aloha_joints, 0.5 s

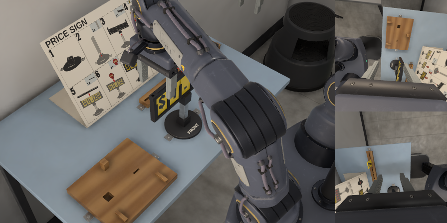R joints 13 14 16 87 -24 81 -84, 449 -298 292, 0 0 -100, -100 -1 0, 49. L joints -10 5 11 90 -19 92 -68, 381 194 372, 1 -2 -100, 100 0 1, 70. Torso joints 531. Base. Camera -99 715 1086, 43 -50 -75, -76 -65 0
[-0.179, 0.085, 0.194, 1.566, -0.330, 1.607, -1.191, 0.64, 0.234, 0.250, 0.283, 1.510, -0.426, 1.421, -1.465, 0.44, 0.531, 0.000, 0.000, 0.000]

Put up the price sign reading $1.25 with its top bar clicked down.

[-0.168, 0.071, 0.184, 1.570, -0.333, 1.613, -1.214, 0.64, 0.233, 0.251, 0.283, 1.510, -0.427, 1.420, -1.464, 0.44, 0.531, 0.000, 0.000, 0.000]
